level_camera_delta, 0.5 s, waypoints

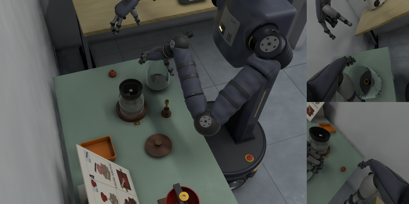R -107 895 1155, 0 100 0, -84 0 -55, 96, tips 15 -12 123, 24 106 124, 7 107 125, -10 40 66, -21 39 60. L 30 995 1011, 0 100 0, 80 0 -60, 96, tips 15 24 116, 21 -118 117, 4 -118 119, -13 -119 114, -28 -114 95. Camera 1107, 1 77 63, 100 -1 0

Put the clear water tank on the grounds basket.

R500500500t500500500i501500500m500500500l500500499 L500503500t500488507i500513508m500513507r500512507l500512509
